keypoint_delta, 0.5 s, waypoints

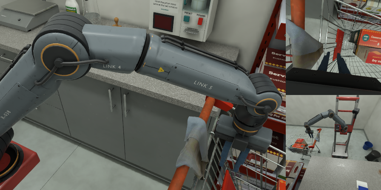R 265 613 402, 1 100 0, 90 -1 -44, 30. Camera 1630, 1 65 76, 100 -1 0

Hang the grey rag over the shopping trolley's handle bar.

R506387497500500499500500500
